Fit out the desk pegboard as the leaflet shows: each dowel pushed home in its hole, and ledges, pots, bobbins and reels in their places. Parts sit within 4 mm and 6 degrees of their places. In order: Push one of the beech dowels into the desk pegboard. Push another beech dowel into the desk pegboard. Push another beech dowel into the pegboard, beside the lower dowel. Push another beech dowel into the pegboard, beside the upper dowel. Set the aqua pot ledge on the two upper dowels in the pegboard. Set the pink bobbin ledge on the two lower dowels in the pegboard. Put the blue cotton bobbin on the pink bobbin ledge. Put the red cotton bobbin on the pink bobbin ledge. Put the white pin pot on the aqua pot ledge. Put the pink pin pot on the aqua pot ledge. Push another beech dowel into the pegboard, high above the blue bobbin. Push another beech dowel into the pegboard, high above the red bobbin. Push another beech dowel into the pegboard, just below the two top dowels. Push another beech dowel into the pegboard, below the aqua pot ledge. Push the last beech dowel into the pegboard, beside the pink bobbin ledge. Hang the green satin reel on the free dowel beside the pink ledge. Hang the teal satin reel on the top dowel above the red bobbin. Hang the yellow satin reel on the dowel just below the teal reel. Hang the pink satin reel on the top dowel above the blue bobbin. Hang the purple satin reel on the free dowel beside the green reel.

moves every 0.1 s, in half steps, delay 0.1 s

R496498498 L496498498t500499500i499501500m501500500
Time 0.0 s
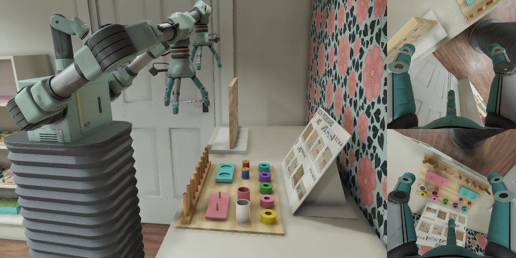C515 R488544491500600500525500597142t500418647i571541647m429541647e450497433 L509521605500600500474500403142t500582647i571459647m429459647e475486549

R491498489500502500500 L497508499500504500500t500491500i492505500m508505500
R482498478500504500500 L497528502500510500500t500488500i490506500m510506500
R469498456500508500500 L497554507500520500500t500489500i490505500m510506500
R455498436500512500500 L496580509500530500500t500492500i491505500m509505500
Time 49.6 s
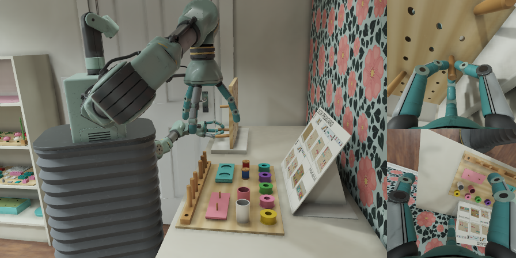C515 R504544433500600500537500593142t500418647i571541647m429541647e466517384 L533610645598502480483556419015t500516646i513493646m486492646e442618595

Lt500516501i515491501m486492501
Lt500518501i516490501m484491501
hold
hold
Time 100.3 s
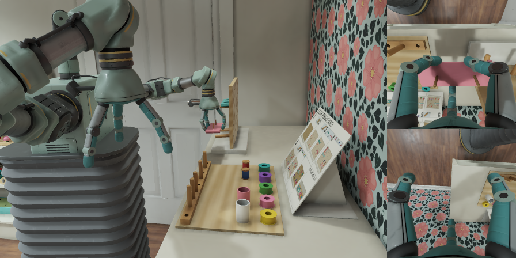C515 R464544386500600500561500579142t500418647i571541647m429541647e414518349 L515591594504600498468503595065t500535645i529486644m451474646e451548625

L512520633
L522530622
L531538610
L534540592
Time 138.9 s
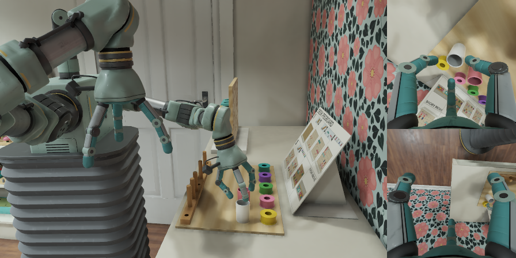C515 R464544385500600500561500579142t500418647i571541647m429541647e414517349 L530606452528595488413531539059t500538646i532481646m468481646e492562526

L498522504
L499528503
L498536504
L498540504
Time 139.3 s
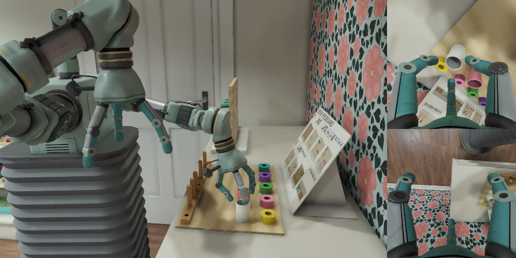C515 R464544385500600500561500579142t500418647i571541647m429541647e414517349 L530608453528595488413531539059t500538646i532481646m468481646e492564526

L497538502
L498532501
L497520502
hold
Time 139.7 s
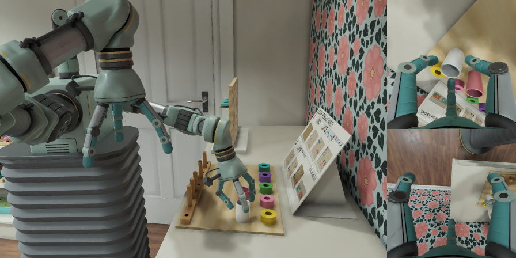C515 R464544385500600500561500579142t500418647i571541647m429541647e414517349 L530616453528595488413530539059t500538646i532481646m468481646e491568526

hold
hold
Lt500496500i497502500m503502500
L499500503t500488500i491506500m510506500
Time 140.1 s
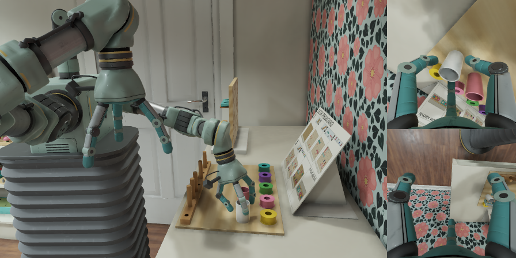C515 R464544385500600500561500579142t500418647i571541647m429541647e414517349 L530617453528595488413531539059t500538646i532481646m468481646e490569526

Li491506500
L498502501t500497499i496503499m504503499
L497500502t500498500i499500500m501501500
L497502502t500496499i496502499m504502499
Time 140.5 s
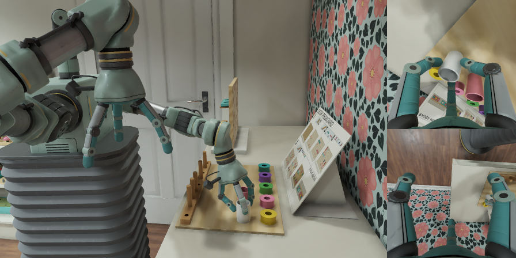C515 R464544385500600500561500579142t500418647i571541647m429541647e414517349 L530618453528595488413531539041t500529646i525486646m475486646e490569526

Lt500491498i490505497m510506497
L497502502t500487495i484509493m516509493
Lm516509493
hold
L498488501i485509494
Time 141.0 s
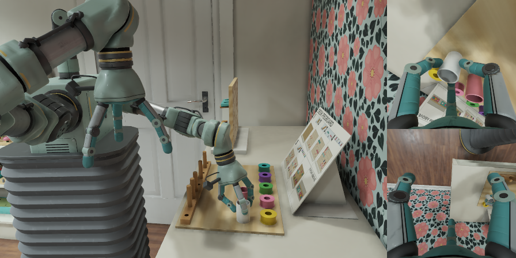C515 R464544385500600500561500579142t500418647i571541647m429541647e414517349 L530618453528595488413531539036t500525645i523486645m477486646e490569526

L498472504
L496446509499498498500
L495424519497496499500
L491406540498492501500
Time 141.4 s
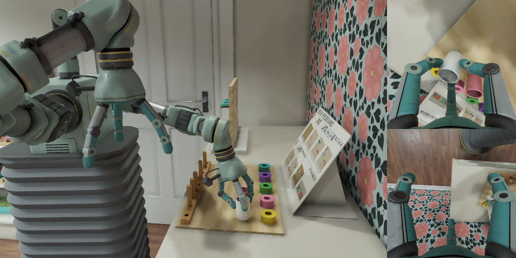C515 R464544385500600500561500579142t500418647i571541647m429541647e414517349 L530614453528595488413531539036t500525646i523487646m477487646e491567527

L483400561497490502500
L476402584497488502500
L469410600498488504500
L466420614499488505500e513446602
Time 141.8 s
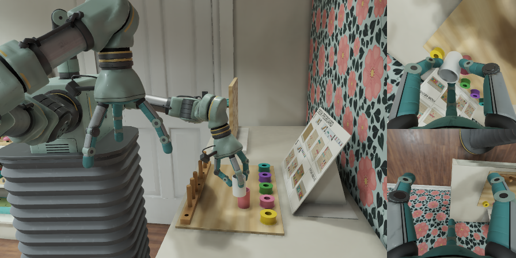C515 R464544385500600500561500579142t500418647i571541647m429541647e414517349 L528598463529595487411531533036t500525646i523487646m477487646e495558536

L461430621500488507500
L458440628500488507500
L456448632501488509500
L455456635502490508500e481456619
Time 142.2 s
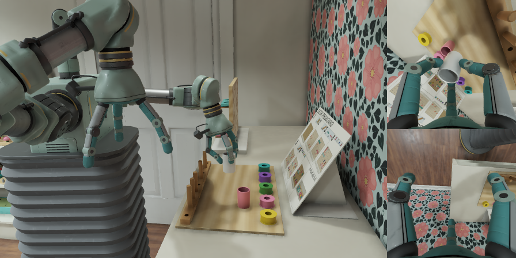C515 R464544385500600500561500579142t500418647i571541647m429541647e414517349 L522587482527596488408529527036t500525646i523487646m477487646e496549554

L455462635502490508500
L458466635501492506500
L459468637501492506500
L460470639501492506500e444478625
